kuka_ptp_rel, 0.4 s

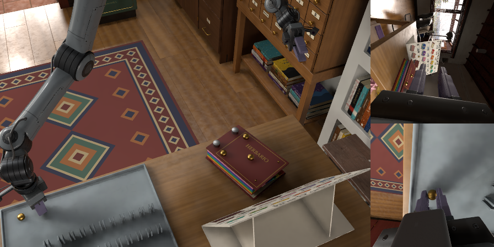R joints -13 16 80 59 -43 -67 -120, 43 -676 26, 0 0 -100, 99 -16 0, 20. L joints 12 62 -73 89 33 33 -42, 430 260 225, 68 -73 -8, -2 -13 99, 29. Torso joints 685. Base. Camera 801 -876 1081, -43 53 -73, 79 62 -2

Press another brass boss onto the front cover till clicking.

R: PTP_REL {A1 3.76, A2 -5.16, A3 5.81, A4 13.60, A5 -11.48, A6 -10.57, A7 4.62}
R: GRIP(0.0)
